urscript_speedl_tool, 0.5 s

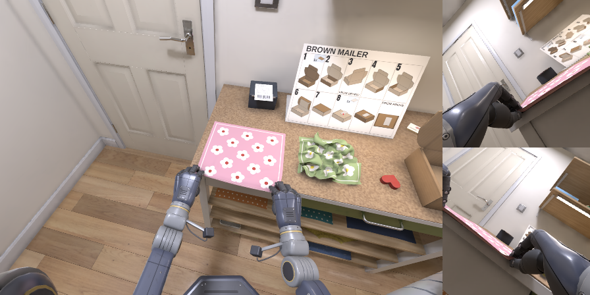R 171 608 313, -2 57 82, -2 -82 57, 0, tips 14 40 126, 22 51 126, 4 53 127, -13 49 122, -28 49 110. L -72 608 371, 20 57 80, -14 82 -55, 0, tips 13 -43 124, 20 -52 126, 3 -53 126, -12 -47 122, -28 -49 109. Base. Head 0 51. Camera 1414, 0 78 63, 100 0 0

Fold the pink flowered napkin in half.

speedl(in_tool([0.000, 0.016, -0.012, 0.02, 0.00, 0.00]), a=5) # right
rq_move(255) # right
set_thumb([0.000, 0.000, 0.000]) # right
set_index([0.000, 0.000, 0.000]) # right
set_middle([0.000, 0.000, 0.000]) # right
set_ring([0.000, 0.000, 0.000]) # right
set_little([0.000, 0.000, 0.000]) # right
speedl(in_tool([-0.001, -0.017, -0.013, -0.03, -0.02, 0.00]), a=5) # left
rq_move(254) # left
set_thumb([0.000, 0.000, 0.000]) # left
set_index([0.000, 0.000, 0.000]) # left
set_middle([0.000, 0.000, 0.000]) # left
set_ring([0.000, 0.000, 0.000]) # left
set_little([0.000, 0.000, 0.000]) # left
set_base([0.000, 0.000, 0.000])
set_head([0.00, 0.00])
